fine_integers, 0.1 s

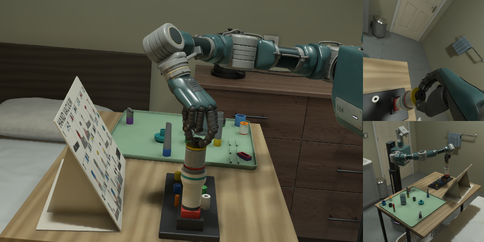R 573 166 236, 0 0 -100, -58 81 0, 26, tips 15 26 125, 24 67 126, 6 68 126, -10 40 66, -22 39 59. Base. Camera 880 1192 615, -24 -92 -31, -97 23 7
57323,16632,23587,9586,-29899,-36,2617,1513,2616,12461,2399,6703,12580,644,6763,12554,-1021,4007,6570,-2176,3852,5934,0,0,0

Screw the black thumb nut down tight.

57323,16634,23613,9372,-29962,-41,1824,1506,2906,12457,2398,6019,12579,644,6228,12551,-1022,4001,6503,-2131,3857,5882,-1,-2,0
